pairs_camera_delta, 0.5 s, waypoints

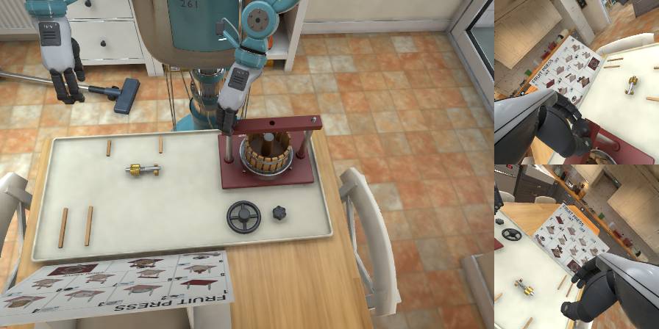R -341 -158 713, -7 48 88, 9 88 -47, 39, tips 15 20 124, 22 74 126, 4 73 125. L -38 -104 798, -7 48 87, 35 -81 47, 39, tips 15 -20 124, 21 -73 125, 4 -74 126. Base. Camera 860, 6 -48 -88

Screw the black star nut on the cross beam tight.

R: position x=+0 y=+0 z=+0 rotation rx=+0.0 ry=+0.1 rz=+0.1 grip=+1 thumb thumb_x=+0 thumb_y=-1 thumb_z=+0 index index_x=+0 index_y=+0 index_z=+0 middle middle_x=-1 middle_y=+0 middle_z=+0 | L: position x=+0 y=+2 z=-1 rotation rx=+3.5 ry=-25.9 rz=-46.9 thumb thumb_x=+0 thumb_y=+0 thumb_z=+0 index index_x=+0 index_y=-1 index_z=+0 middle middle_x=+0 middle_y=+0 middle_z=+0 | base forward=+0 left=+1 turn_left=+0.0
